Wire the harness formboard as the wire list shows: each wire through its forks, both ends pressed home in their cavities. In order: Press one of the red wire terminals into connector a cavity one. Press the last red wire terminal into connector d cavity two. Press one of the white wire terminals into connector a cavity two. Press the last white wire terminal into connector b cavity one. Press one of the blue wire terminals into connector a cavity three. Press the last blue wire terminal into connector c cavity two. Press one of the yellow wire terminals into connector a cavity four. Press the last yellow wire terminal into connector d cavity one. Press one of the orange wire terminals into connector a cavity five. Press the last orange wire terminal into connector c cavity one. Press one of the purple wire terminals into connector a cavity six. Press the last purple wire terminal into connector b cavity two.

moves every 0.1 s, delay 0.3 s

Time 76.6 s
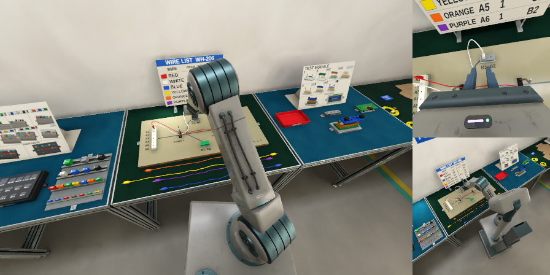C552 R478654414483580558598510515022e502546317

R493504464485508512500
R492503464486508512500
R492503464486508512500e505492492
R492503464486508512500e505493493
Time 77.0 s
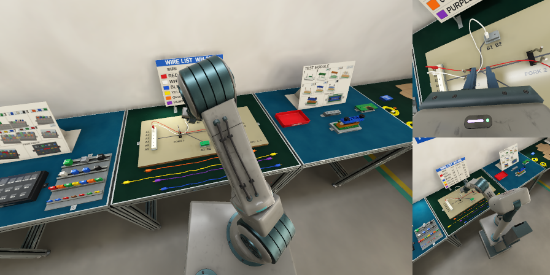C552 R475655400474586544596528500022e501543312

R491503464485508512500e507494495
R491502464485508513500e509494496
R492501465486508513500
R492501465486508512500
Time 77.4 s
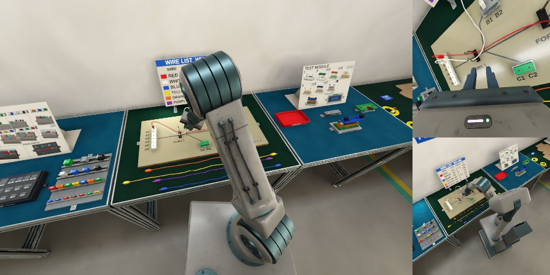C552 R473656387465588532590541485022e503540309

R492501465486508512500
R492503465485508511500
R493506466485509510500
R493509467485510508500
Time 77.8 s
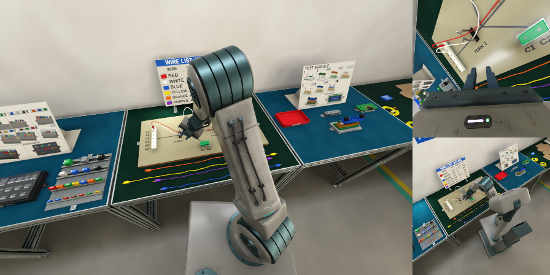C552 R469657370451586517577551463022e508537307

R493511467485511507500
R494512467484511505500
R494514468484511505500
R494514469484511504500e492506506
